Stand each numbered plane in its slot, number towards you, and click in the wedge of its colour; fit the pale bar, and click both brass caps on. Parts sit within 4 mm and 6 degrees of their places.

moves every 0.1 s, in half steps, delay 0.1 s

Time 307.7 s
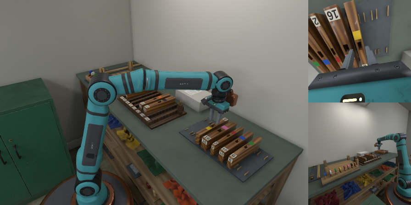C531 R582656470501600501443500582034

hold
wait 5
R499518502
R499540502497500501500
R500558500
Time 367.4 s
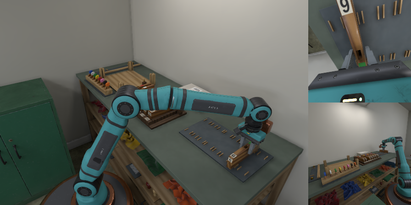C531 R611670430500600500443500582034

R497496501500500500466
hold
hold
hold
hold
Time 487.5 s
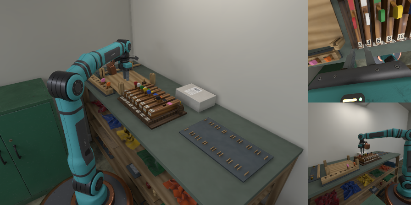C531 R451643577501600500560500420028

R385516555
R386518558499498502500
R387520556
R387522556501498503500
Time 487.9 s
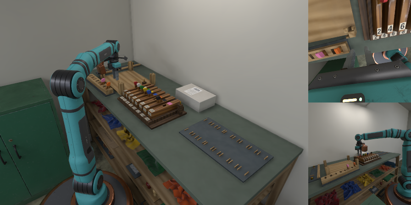C531 R431646587500600500560499420028

R390524555
R396526549502498501500
R420526540
R446524525502498501500
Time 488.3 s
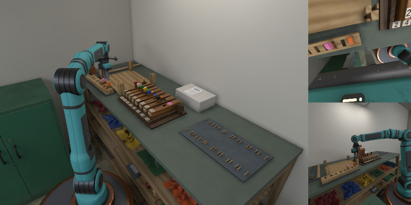C531 R412651597500600500561500421028

R474514511501498503500
hold
hold
hold
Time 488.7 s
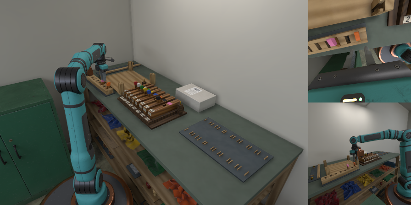C531 R407654599500600500562500421028

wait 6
R499516497
R501536498499502497500
R501556498
R499564497
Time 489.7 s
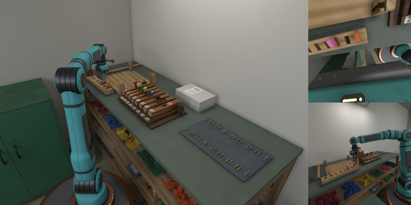C531 R407655599499600500562501421028

R499560497
R500554496
R499540497
R499532497
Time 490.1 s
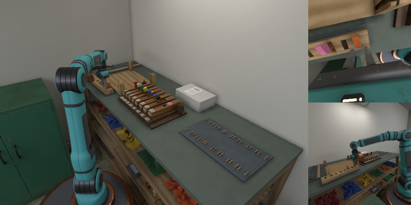C531 R407666600500600500561499421028

R498532499
R499538497502498501500
R501530498503498499500
R501528498503500497472
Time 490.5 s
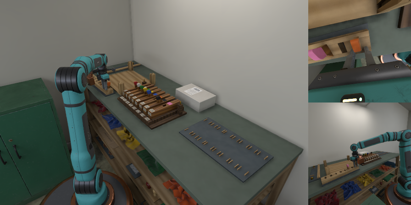C531 R407672600500600500561500421028

R500528500504500495500
R499528502505500493500
R500528500506500492500
R500528500508500492500
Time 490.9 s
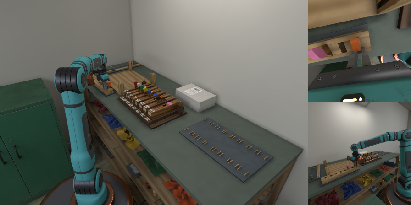C531 R407672599502600502562500421013

R500528500508500492500
R500528500506500492500
R500528500506500492500
R500528500506500492500
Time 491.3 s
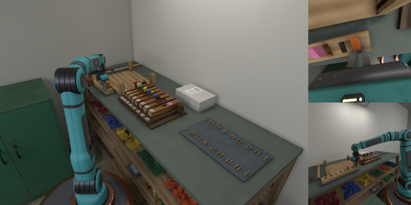C531 R407672599506600505562500421013

R502528501506500492500
R502528501506500492500
R502528501506500492500
R502528501506500492500
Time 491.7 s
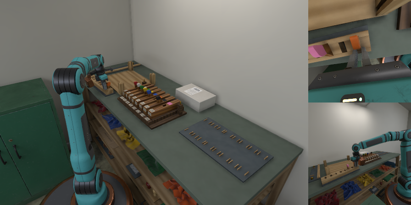C531 R407672599510599508562500421013

R502528501506500492500
R501528503506500492500
R501528503506500492500
R501526503508500492500
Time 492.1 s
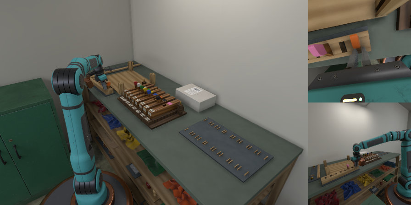C531 R407672599514598511562500421013

R502526501508500492500
R504526502506500492500
R504526502506500492500
R503526503506500492500
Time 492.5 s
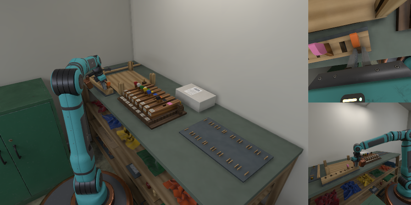C531 R407672599518597514562500421013

R503526503506500492500
R503526503506500492500
R503526503506500492500
R503526503506500492500
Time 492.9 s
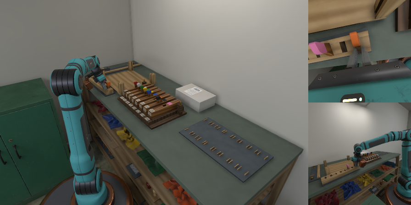C531 R407672599521596517562500421013

R503526503506500492500
R503526503506500492500
R503526503506500492500
R503526503506500492500
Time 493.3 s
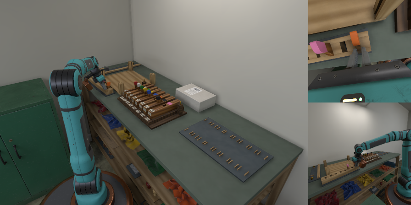C531 R407671599525595520562500421013

R503526503506500492500
R503526503505500493500
R505526504505500493500
R505526504505500493500
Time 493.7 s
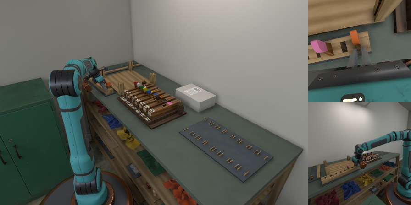C531 R407671599529593523562500421013

hold
hold
hold
R504512502491500511510
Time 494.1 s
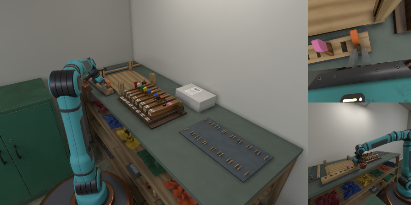C531 R407671599531592525562500421013

R502498501482500523507
R500496500475500533500
R501496498474500535500
R500496496472500536500
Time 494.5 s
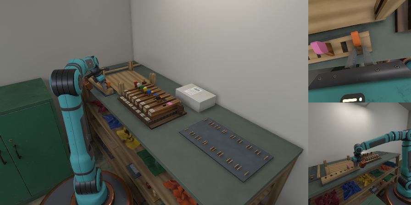C531 R407671600521596517562500421020

R500496496472500534500
R499496497481500524500
R499498497
hold
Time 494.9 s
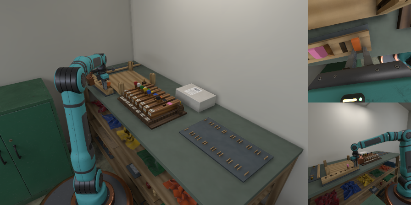C531 R407672600501600501562500421020

hold
hold
R500518496
R500534496
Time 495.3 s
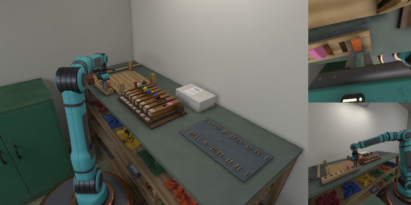C531 R407671600500600500562500421020

R500532496503500497500
R500530496504500495480
R500530496504500495500
R502530496504500495500
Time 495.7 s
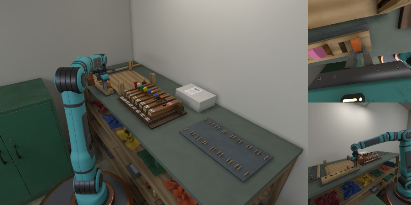C531 R407672600502600502562501421020

R502530496505500493500
R502530496506500492500
R499530497506500492500
R498530499505500493500
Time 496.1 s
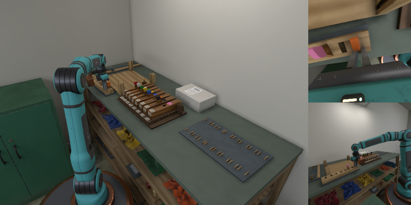C531 R407672599505600504562500421013

R500530500506500492500
R500530500508500492500
R500530500508500491500
R500530500508500491500
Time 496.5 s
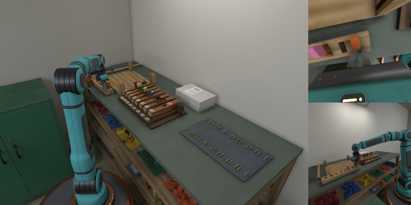C531 R407672599508599507562500421013

R500530500507500490500
R500530500506500492500
R500530500506500492500
R500530500508500492500
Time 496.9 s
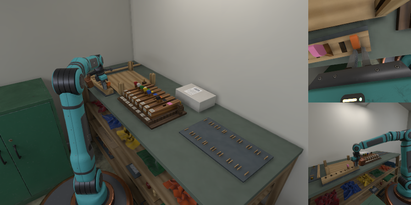C531 R407672599512599510562500421013

R500530500508500491500
R500528500508500491500
R500528500506500492500
R502528501506500492500
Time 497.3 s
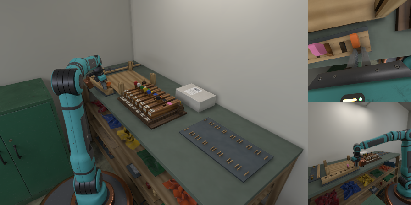C531 R407672599517598513562500421013

R502528501506500492500
R502528501506500492500
R502528501506500492500
R502528501506500492500
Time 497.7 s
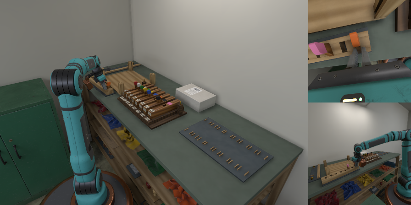C531 R407672599520597516562500421013

R502528501506500492500
R502528501506500492500
R502528501506500492500
R502528501506500492500
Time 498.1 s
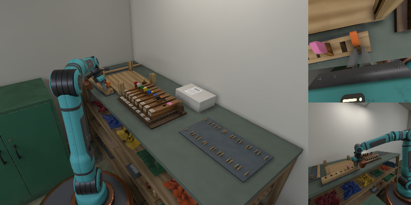C531 R407671599524595519562500421013

R502528501505500493500
R502528501505500493500
R504528502505500493500
R503528503506500492500
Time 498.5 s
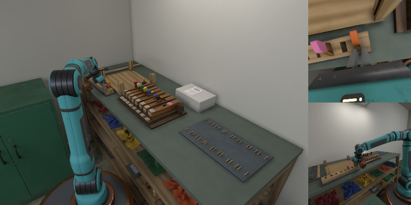C531 R407671599527594522562500421013

R503528503506500492500
R503528503506500492500
hold
hold
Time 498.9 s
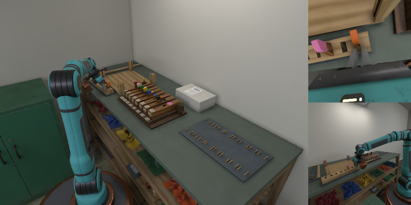C531 R407671599532591525562500421013

hold
R502514501491500511510
R500500500481500524507
R500498500472500534500
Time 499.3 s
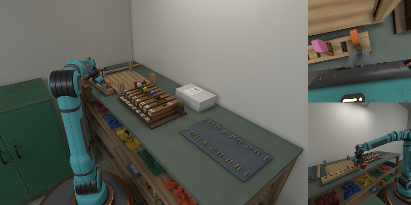C531 R407671599529593523562500421022

R501498498472500536500
R500498496472500536500
R498498495474500535500
R499496497484500523500
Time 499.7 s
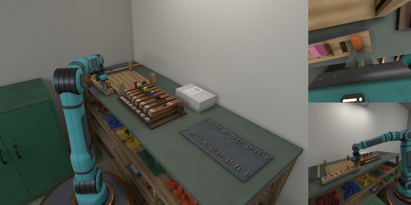C531 R407672599508600506562500421020

hold
hold
R499496497500500500500
hold
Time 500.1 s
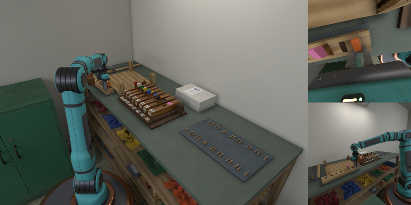C531 R407672599500600501562500421020

hold
R502516496
R502530494
R502530496501500498500
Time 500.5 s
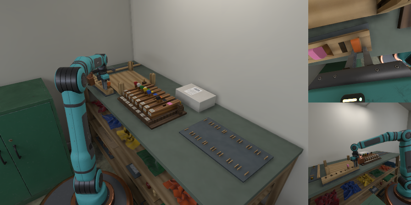C531 R407672599500600501562500421020

R502530496502500496481
R501530498504500495500
R501530498505500493500
R500530500506500492500
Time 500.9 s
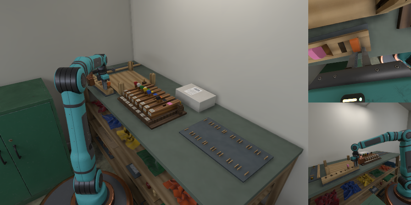C531 R407672599502600502562500421014

R500530500506500492500
R500530500508500492500
R500530500508500492500
R502530501508500491500
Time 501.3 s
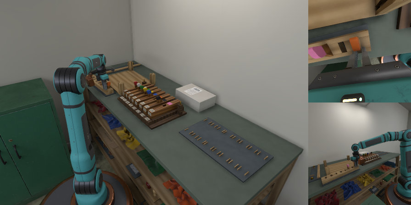C531 R407672599505600504562500421014

R502530501507500490500
R502530501507500490500
R502530501506500492500
R502530501508500492500
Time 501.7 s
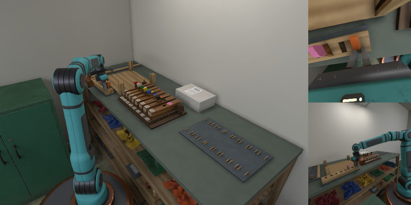C531 R407672599510599508562500421014

R502530501508500492500
R502530501508500491500
R502528501506500492500
R502528501506500492500
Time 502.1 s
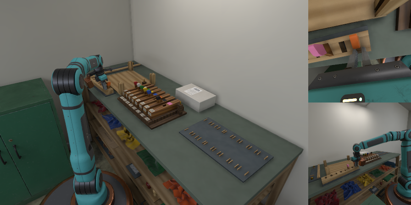C531 R407672599513599511562500421014

R502528501506500492500
R502528501508500492500
R504528502508500492500
R504528502506500492500
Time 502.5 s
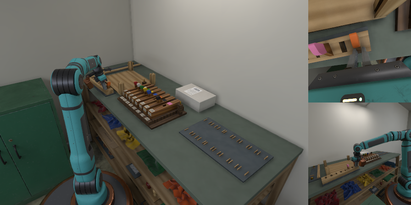C531 R407672599517598514562500421014

R504528502506500492500
R504528502506500492500
R504528502506500492500
R504528502506500492500
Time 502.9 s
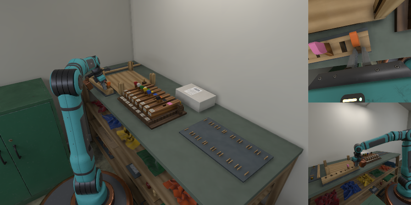C531 R407672599521596517562500421014

R504528502506500492500
R504528502506500492500
R504528502505500493500
R504528502505500493500
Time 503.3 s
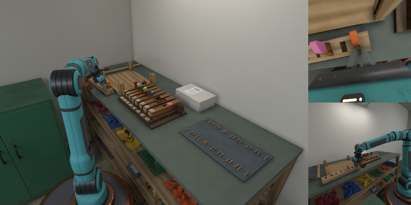C531 R407672599525595520562500421014

R504528502505500493500
R504528502506500492500
R504528502505500493500
R506526502505500493500
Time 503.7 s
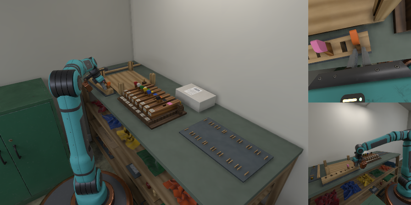C531 R407671599529593523562500421013

R506526502505500493500
hold
hold
hold
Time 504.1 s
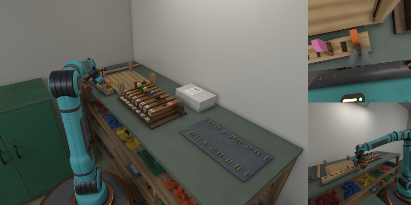C531 R407671599532591525562500422013

R504512502491500511510
R502500501481500524507
R502498501475500533500
R500498500472500534500
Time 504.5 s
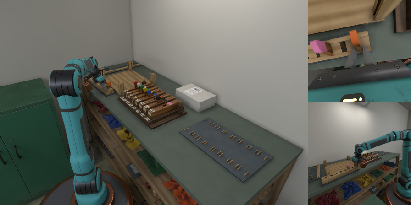C531 R407671599524595519562500422020

R500498496472500536500
R500498496474500535500
R499496497483500525500
hold
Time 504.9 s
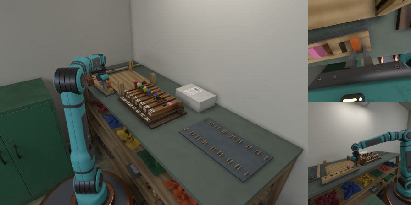C531 R408672599503600503562500422020

hold
hold
hold
R501516498
R501532498
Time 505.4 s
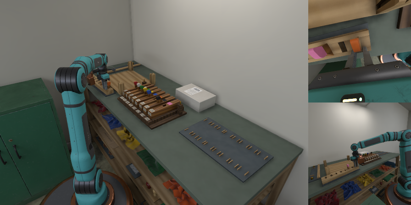C531 R407672599500600501562501422020

R501532498502500496500
R501530498502500494480
R500530500505500493500
R500530500505500493500
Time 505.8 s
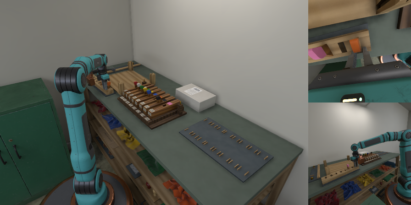C531 R407672599501600501562500422019

R500530500505500493500
R500530500505502493500
R500530500506502492500
R500530500508502492500
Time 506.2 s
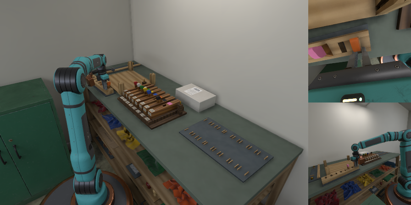C531 R407672599504600503562500422014

R500530500508502491500
R500530500508502491500
R500530500506502492500
R500530500506502492500
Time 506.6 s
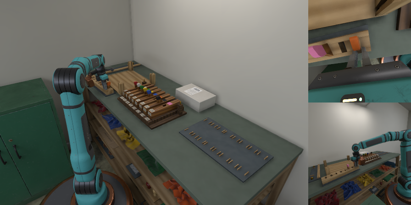C531 R407672599508599507562500422014

R500530500506502492500
R502530501508502492500
R502530501506502492500
R502530501506502492500
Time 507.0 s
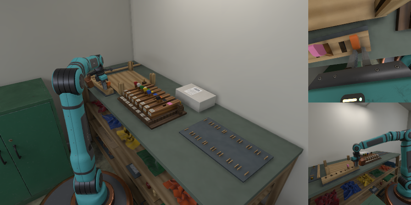C531 R407672599512599510562500422014

R502530501506502492500
R502530501508502492500
R502530501506502492500
R502528501506502492500
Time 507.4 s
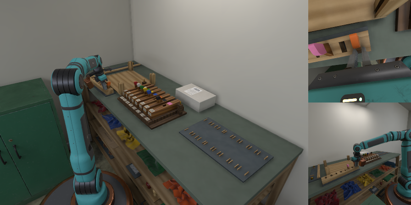C531 R407672599516598513562500422014

R502528501506502492500
R502528501506500492500
R502528501506500492500
R502528501506500492500
